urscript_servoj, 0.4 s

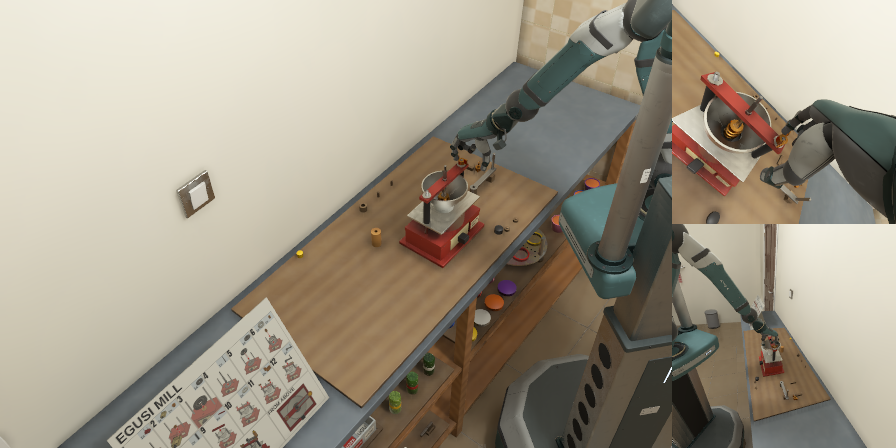R joints -45 16 132 -5 0, 378 336 249, 0 0 -100, 71 70 0, 41, tips 15 8 124, 17 85 125, 6 44 74. Torso joints 739. Base. Camera -890 778 1378, 70 -4 -71, -14 -99 -8
servoj([-0.7795, 0.2786, 2.3052, -0.0873, 0.0034])
rq_move(145)
set_thumb([0.015, 0.008, 0.124])
set_index([0.017, 0.085, 0.125])
set_middle([0.006, 0.044, 0.074])
set_torso([0.739])
set_base([0.000, 0.000, 0.0000])

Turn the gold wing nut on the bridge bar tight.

servoj([-0.7461, 0.2672, 2.3225, -0.0929, 0.0012])
rq_move(138)
set_thumb([0.016, 0.008, 0.124])
set_index([0.013, 0.089, 0.125])
set_base([0.000, 0.000, -0.0006])
